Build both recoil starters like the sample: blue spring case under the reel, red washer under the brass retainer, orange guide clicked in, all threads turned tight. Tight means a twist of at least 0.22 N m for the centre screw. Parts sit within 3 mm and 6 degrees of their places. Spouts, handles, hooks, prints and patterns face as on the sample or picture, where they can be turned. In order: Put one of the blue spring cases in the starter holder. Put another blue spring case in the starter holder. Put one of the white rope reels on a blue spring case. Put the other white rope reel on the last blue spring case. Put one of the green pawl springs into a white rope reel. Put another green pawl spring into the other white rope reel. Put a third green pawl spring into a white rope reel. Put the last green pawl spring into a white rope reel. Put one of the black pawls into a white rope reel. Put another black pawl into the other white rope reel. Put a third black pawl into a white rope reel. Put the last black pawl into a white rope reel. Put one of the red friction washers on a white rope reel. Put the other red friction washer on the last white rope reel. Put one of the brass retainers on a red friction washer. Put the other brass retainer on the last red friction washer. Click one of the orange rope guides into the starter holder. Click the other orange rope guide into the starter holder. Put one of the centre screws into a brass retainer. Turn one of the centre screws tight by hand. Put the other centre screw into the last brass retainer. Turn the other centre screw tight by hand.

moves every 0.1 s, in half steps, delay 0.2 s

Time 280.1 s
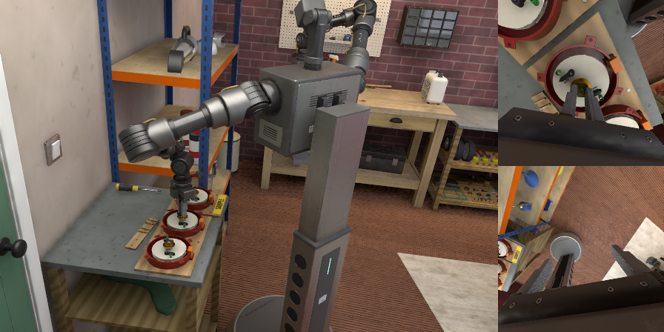C526 R570627735500600500577500564110e630538726 L452721586500600500567500426016e426626535

L500500500500380500500
L500500500500380500500
L500500500500382500500
L501500499500384500500
L501500499500398500500
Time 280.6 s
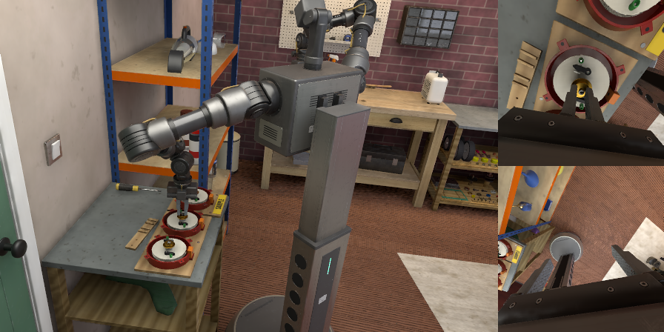C526 R570627735500600500577500564110e630538726 L452721586500600500599500515016e426626536

L500500500500418500500
L500498500500450500500
hold
hold
L500500500500500500492
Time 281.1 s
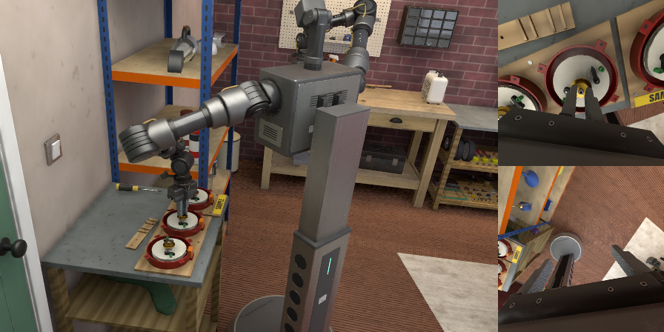C526 R570627735500600500577500564110e630538726 L452721586500600500562500578016e426627536

hold
hold
hold
L500500500500506500500
L500500500500528500497
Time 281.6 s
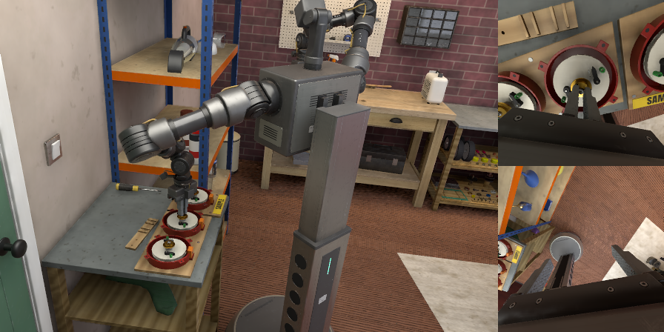C526 R570627735500600500577500564110e630538726 L452720586500600500561500580010e426627536

L500500500500554500500
L500500500500584500500e496494499
L500500500500604500500
L500500500500616500500
L500500500500618500500
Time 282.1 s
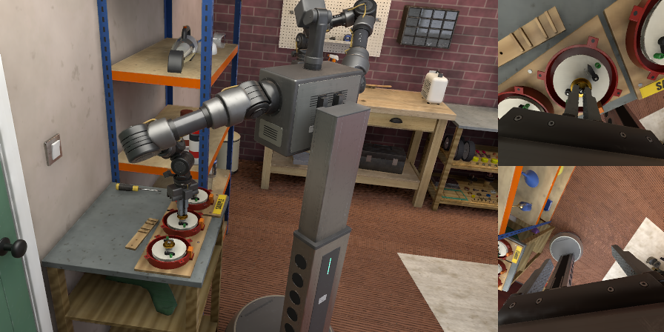C526 R570627735500600500577500564110e630538726 L452720586500600500582500557010e426627536

L500500500500618500500
L500500500500618500500
L500500500500620500500
L500500500500620500500
L500500500500620500500
